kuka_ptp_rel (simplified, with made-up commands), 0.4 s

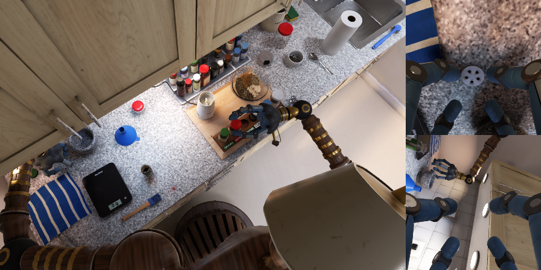R joints 97 44 -101 120 129 -68 -51, 477 -138 330, 0 100 0, 41 0 91, 67, tips 0 -43 179, 43 0 179, 0 43 179, -43 0 179. L joints 81 70 -99 81 72 -79 -120, 594 663 55, 0 -1 -100, 55 83 -1, 57, tips 0 38 179, 38 0 179, 0 -38 179, -38 0 179. Torso joints 522. Base. Camera 131 127 1333, 32 -12 -94, -25 -97 3

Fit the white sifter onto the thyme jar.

R: GRIP(67.1)
L: PTP_REL {A1 -0.20, A2 -0.53, A3 -0.20, A4 -0.64, A5 -0.39, A6 0.44, A7 -0.26}
L: GRIP(56.8)
